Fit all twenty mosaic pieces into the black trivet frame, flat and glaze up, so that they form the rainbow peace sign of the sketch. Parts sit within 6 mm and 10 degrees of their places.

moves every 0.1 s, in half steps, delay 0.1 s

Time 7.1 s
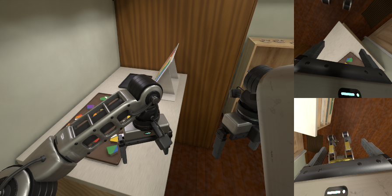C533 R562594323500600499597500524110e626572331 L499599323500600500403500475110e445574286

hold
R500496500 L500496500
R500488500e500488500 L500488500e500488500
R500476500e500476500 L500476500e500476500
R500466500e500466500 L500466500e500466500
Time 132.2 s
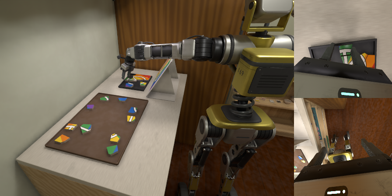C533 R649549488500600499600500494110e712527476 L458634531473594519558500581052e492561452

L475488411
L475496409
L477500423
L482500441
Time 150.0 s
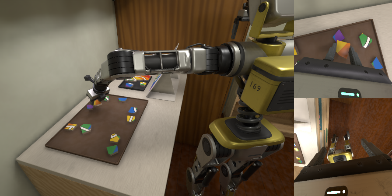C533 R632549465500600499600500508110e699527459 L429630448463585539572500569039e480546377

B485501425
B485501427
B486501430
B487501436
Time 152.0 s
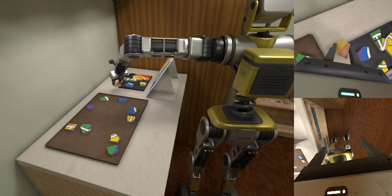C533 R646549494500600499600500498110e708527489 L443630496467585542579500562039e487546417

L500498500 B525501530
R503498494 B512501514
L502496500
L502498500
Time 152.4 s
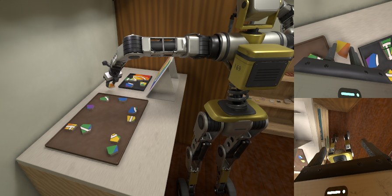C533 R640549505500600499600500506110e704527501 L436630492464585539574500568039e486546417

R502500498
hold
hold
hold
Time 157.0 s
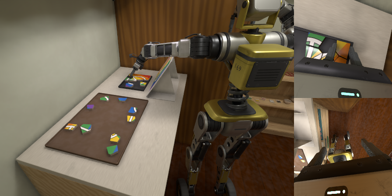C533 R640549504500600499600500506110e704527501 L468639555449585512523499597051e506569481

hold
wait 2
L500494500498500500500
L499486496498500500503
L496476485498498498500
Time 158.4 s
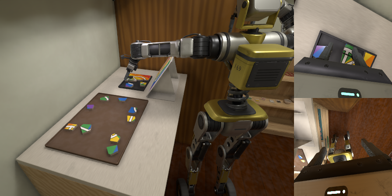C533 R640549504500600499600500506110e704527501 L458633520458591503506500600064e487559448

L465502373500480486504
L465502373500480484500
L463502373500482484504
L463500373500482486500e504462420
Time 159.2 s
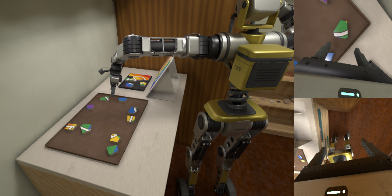C533 R640549504500600499600500506110e704527501 L442634464479598495476500597075e488543412

L465500373502482486500e518488452
L465502375504482486500e517502454
L465502375504482488500
L465500375504480490500
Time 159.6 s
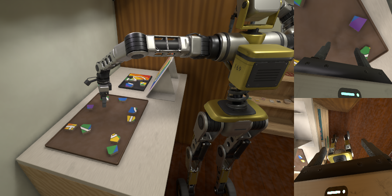C533 R640548504500600499600500506110e704527501 L434634436489599496463500593075e491542403

L464500377504480490500
L467500386503484492500
L471502400505486495500e499542494
Re498502502 L478506422503488494500e497550506
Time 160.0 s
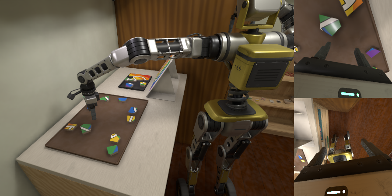C533 R640549504500600499600500506110e704527501 L426634409496600498450500587075e492549400

L484510445501492494500
L488510470500496498500
L494508487500498500500
L499504494
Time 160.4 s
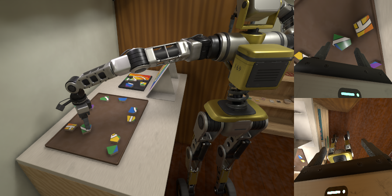C533 R640549504500600499600500506110e704527501 L423636399500600500446500584075e491557403

hold
hold
hold
hold
L498502498
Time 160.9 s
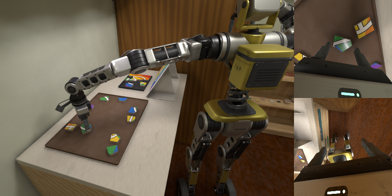C533 R640549504500600499600500506110e704527501 L423636399500600500445500584075e491557403

L498504498
L498508500500498500500e500520502
L498512500
L500516500
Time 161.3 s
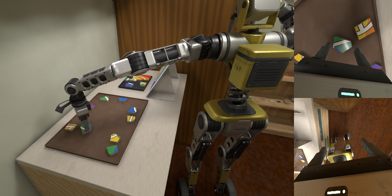C533 R640548504500600499600500506110e704527501 L422638398500600500445500583075e491560404

L498518500
L498514500
L500508500
hold
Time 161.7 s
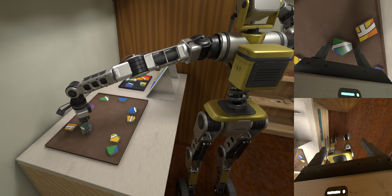C533 R640549504500600499600500506110e704527501 L422641398500600500445500583075e491563406

hold
L500500500500500500479
hold
hold
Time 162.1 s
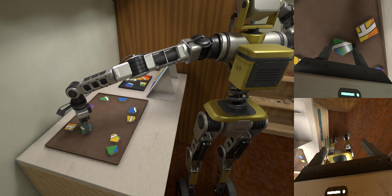C533 R640549504500600499600500506110e704527501 L422641398500600500445500583062e491563406

hold
hold
L500492500e501502492
L500482500500500500490e502494486
L500472500e503484482
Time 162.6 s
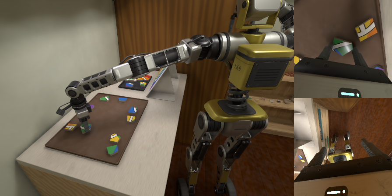C533 R640548504500600499600500506110e704527501 L422639398500600500445500583062e491563404

L500470500
L500480500
hold
hold
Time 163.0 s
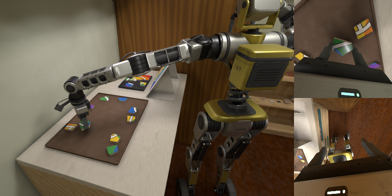C533 R640549504500600499600500506110e704527501 L422635398500600500445500583062e492560402

hold
L502500502500502500500
L505500509500504500500
L510498524500512500500
L518498543500522500500
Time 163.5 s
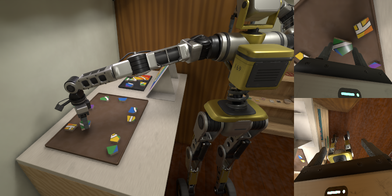C533 R640549504500600499600500506110e704527501 L423635400500600500447500585062e492558400

L528498567500534498500
L535498586502544498500
L543496604502552500500e504476488
L547496613500556500500e500484498
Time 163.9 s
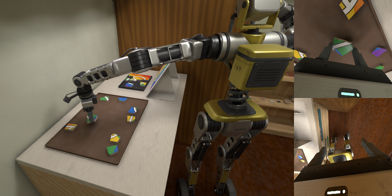C533 R640549504500600499600500506110e704527501 L430635416500600500473500596062e494552396

L549498615500558500500e493490509
L549498617500560498500e489496521
L549498617500560498500
L548498619502560498500
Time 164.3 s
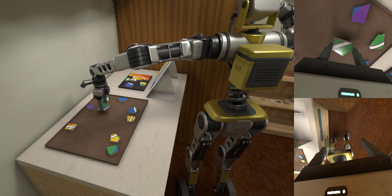C533 R640549504500600499600500506110e704527501 L441634442500600500519500598062e491550401

L549498617502558500500
L549498617500558500500
L547498616500558500500
L549500617500558500500
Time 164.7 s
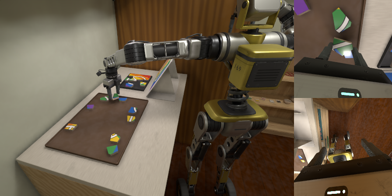C533 R640549504500600499600500506110e704527501 L452634468500600500560500580062e487550414

L549500615500560500500
L547500615500560500500
L547498617502558498500
L547500615502556498500
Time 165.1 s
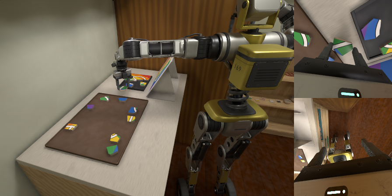C533 R640549504500600499600500506110e704527501 L463634494500600500590500544062e485553433

L544500606500554500500e506506592
L538500593500548502500e513502587
L529502573502536500500
L523512550502526500500
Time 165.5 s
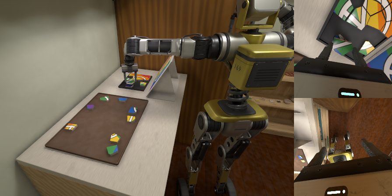C533 R640548505500600499600500506110e704527501 L472634516500600500600500507062e487554451

L512512530502516500500
L504510515
hold
L500502500500500500500
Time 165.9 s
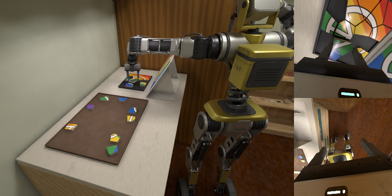C533 R640549504500600499600500506110e704527501 L475636522500600500600500497062e489555456

hold
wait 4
L498500500
L496502501
L498506502
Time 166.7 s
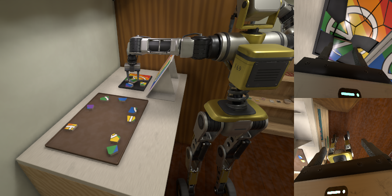C533 R640549504500600499600500506110e704527501 L474637522500600500600500497062e489555456

L498510502
hold
L500502502
hold
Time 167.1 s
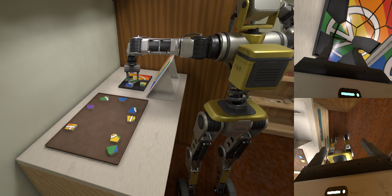C533 R640549504500600499600500506110e704527501 L474638522500600500600500497062e489556457

L500500500
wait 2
L498508500
L496518499
hold
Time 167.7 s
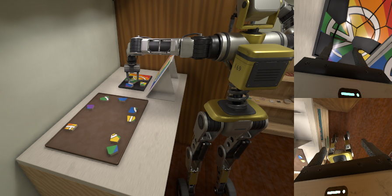C533 R640549504500600499600500506110e704527501 L473640522500600500600500497062e490557458

L498504500500498502500
hold
L500500500500500500500
L500502500500500500514
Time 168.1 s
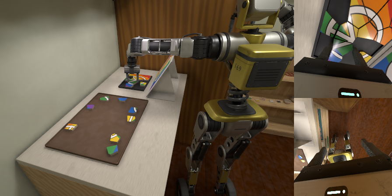C533 R640549504500600499600500506110e704527501 L473641522500600500600500497062e490557458

L500502500500500500507
hold
hold
hold
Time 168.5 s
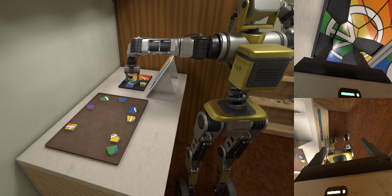C533 R640549504500600499600500506110e704527501 L473641522500600500600500497069e490557458

hold
L500490500
L498482498502500500503
L494476489504496499500
L487472478504492499493
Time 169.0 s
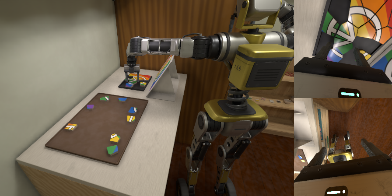C533 R640549505500600499600500506110e704527501 L473638521500600502600500499072e489556455

L474476458506486501500
L463484438508480501495
L452492418510474500500
L444496404512468502497
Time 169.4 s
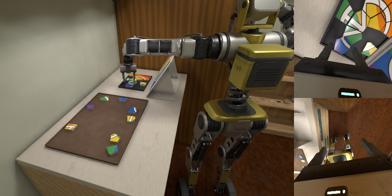C533 R640549504500600499600500506110e704527501 L465634508499600508599500513063e485553439

L439498396512464502500
L440498394512464504500e507490402
L438500393513464506500e513494405
L438500391513466506495e518496410
